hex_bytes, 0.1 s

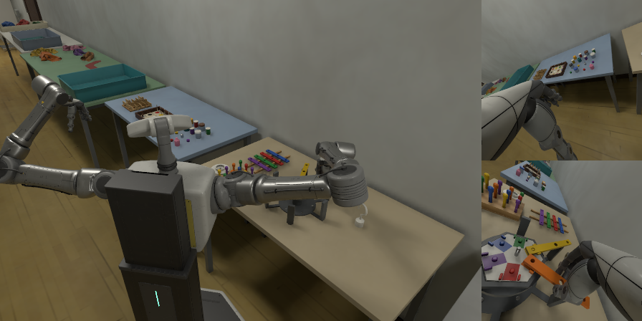R 356 831 1187, 0 100 1, -19 -1 98, 17, tips 16 34 134, 25 68 135, 6 67 135, -11 47 60. L -726 610 1325, 0 100 0, -18 0 -98, 104, tips 9 10 133, 25 -112 135, 7 -113 135, -11 -113 131. Base. Camera 952, 0 52 85, 100 1 0

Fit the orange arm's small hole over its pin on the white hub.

803809809800800800FBB7F37F3801800800800800800800800800800800800800800800800000800800800800800800800800800800800800800800800
